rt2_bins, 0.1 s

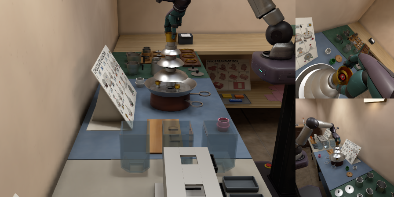R 550 -10 342, 1 0 -100, 24 -97 1, 42, tips 15 18 124, 24 75 125, 6 75 125, -10 42 56, -22 41 51. Base. Camera 685 1435 642, -2 -92 -39, -100 2 -1

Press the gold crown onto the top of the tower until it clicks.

0 128 128 126 128 128 128 182 128 130 127 128 127 128 128 128 128 128 128 128 128 128 128 128 128 128
